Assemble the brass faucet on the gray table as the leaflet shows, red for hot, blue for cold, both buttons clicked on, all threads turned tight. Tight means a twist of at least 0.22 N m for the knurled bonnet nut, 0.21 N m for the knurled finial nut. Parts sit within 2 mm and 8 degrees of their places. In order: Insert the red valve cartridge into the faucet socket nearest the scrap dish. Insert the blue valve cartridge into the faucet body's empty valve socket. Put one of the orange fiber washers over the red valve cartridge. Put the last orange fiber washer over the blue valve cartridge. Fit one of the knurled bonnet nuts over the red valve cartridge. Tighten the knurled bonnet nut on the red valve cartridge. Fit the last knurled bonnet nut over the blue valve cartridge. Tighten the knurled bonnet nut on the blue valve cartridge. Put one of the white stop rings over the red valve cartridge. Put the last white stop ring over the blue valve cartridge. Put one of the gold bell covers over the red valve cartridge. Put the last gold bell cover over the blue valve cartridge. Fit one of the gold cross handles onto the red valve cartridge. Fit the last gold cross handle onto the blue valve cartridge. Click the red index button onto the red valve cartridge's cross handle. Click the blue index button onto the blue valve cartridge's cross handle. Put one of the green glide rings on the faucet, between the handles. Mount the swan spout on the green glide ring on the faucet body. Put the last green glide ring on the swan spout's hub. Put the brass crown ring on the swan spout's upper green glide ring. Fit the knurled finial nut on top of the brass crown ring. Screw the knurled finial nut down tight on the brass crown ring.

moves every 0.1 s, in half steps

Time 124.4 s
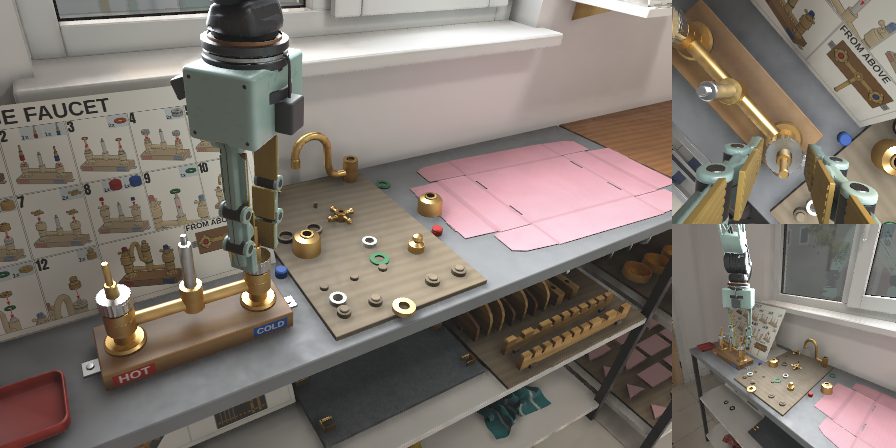C534 R478594386499600500536500593045e529406363

R500452500
R499448501
R500448500
R506452506
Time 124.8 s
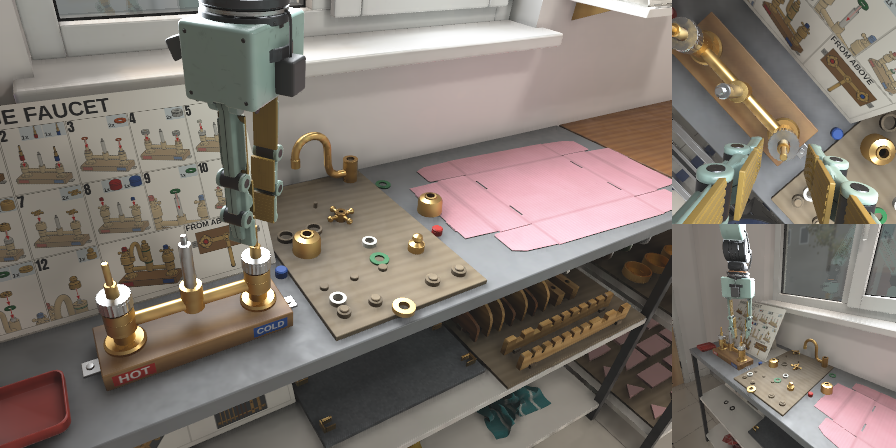C534 R478583386499600501536500593045e534399360

R513460513499500499491
R527474527499502499500
R544490544499506499500
R561510558499512499500
